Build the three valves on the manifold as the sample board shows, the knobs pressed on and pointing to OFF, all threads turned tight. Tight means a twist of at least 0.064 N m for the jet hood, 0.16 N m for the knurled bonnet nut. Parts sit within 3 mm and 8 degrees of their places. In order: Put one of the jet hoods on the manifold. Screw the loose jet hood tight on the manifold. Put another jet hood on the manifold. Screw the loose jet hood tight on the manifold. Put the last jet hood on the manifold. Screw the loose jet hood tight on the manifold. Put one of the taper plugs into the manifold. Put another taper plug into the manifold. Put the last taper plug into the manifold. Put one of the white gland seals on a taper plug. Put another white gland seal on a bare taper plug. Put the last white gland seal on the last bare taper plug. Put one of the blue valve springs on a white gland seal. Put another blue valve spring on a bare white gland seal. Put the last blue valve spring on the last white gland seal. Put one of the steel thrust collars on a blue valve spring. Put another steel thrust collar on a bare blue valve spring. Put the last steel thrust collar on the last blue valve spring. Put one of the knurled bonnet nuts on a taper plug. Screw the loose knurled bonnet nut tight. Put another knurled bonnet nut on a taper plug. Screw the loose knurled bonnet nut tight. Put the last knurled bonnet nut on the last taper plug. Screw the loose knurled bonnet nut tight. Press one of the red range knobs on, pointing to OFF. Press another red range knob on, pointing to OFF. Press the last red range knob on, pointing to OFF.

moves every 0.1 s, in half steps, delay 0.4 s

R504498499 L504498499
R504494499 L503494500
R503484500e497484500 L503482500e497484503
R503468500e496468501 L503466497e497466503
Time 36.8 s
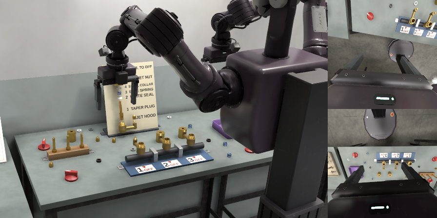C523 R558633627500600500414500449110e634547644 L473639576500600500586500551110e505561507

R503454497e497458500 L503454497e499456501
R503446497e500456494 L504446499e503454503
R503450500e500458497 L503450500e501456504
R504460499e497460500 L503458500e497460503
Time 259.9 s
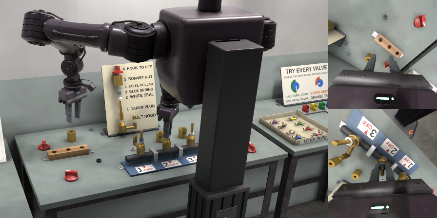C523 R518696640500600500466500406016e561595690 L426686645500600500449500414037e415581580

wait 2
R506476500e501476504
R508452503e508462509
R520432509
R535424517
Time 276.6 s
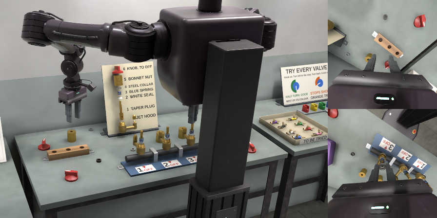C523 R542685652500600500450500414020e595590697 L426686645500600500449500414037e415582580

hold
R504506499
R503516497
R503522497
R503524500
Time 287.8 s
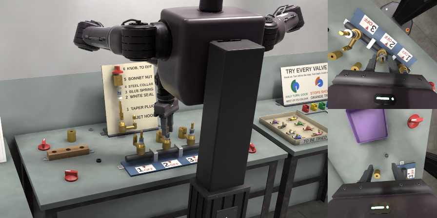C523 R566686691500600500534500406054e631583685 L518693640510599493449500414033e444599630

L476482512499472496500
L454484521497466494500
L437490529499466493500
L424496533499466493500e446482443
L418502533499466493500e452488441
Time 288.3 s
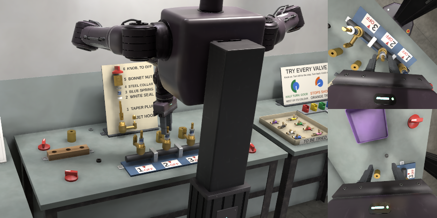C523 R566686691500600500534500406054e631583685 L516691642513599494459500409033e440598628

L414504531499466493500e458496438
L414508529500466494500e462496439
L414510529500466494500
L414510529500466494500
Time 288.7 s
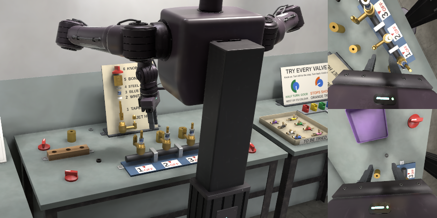C523 R566686691500600500534500406054e631583685 L500690649519598497484500401037e428595615

L414510531502466493500
L416514533502466493500
L417516537503466494500
L420516540503466494500
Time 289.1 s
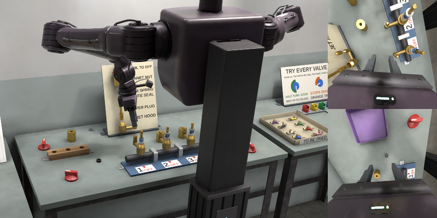C523 R566686691500600500534500406054e631583685 L481692656524597502510500401037e421595602

L422516546503466494500
L425518552503466494500
L432520559503466494500e509508521
L437522565504466496500
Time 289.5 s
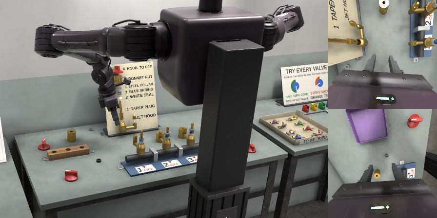C523 R566686691500600500534500406054e631583685 L464695663527596509533500405037e419596596

L446524571504466496500
L453526572504466496500
L461526570504466496500
L471526563506466497500
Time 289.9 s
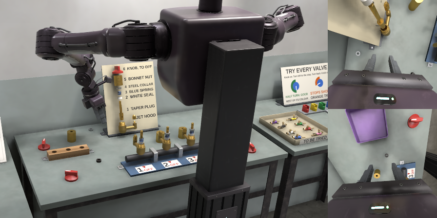C523 R565686691500600500534500406054e631583685 L446700677527594520559500419037e420599598

L483524543506466497500
L491522525506468497500
L495512510504480499500
hold
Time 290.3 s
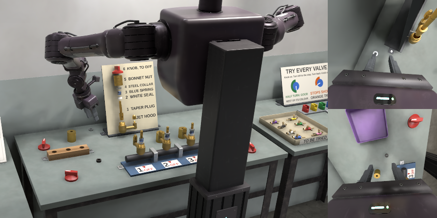C523 R566686691500600500534500406054e631583685 L438706691525593528575499434037e424604605

hold
hold
hold
hold
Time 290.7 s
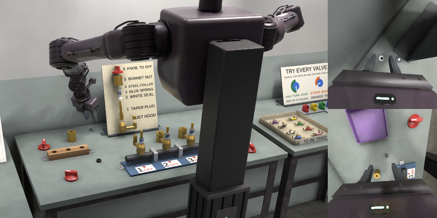C523 R566686691500600500534500406054e631583685 L436710697521591535586500450037e427609607

L503498497
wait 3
L501516499
L501534499
L502540496
L501536499
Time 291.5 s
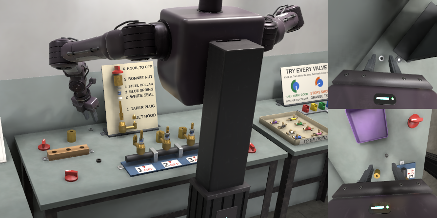C523 R566686691500600500534500406054e631583685 L436710697521591535586500449037e427609606

L500530497
L500518497
L500508497
hold
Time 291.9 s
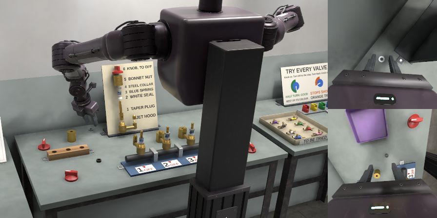C523 R566686691500600500534500406054e631583685 L436716697521591535586500449037e429612608

hold
L500498497500500500479
hold
hold
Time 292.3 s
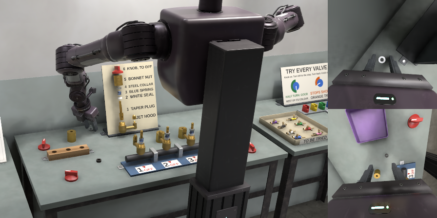C523 R566686691500600500534500406054e631583685 L436721697521591535586500449037e431615610

hold
hold
hold
L500498497501500501496
hold
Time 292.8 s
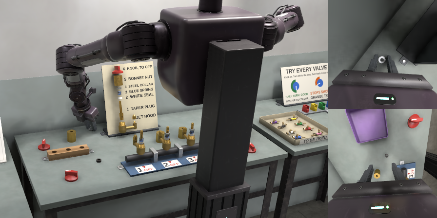C523 R566686691500600500534500406054e631583685 L436721697521591535586500449019e431615610

hold
hold
L505478490500508500500
L511456479500518500500e479466492
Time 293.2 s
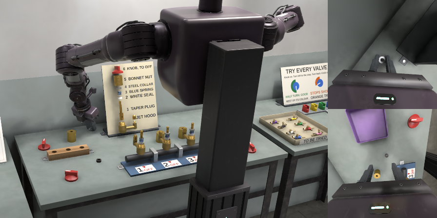C523 R566686691500600500534500406054e631583685 L436721697520591535586500449019e431615610

L517442459499520499500e467458471
L527438439500520497500e460462449
L538438426501522499500e461462438
L546442421500522500500
L555450418499520499500
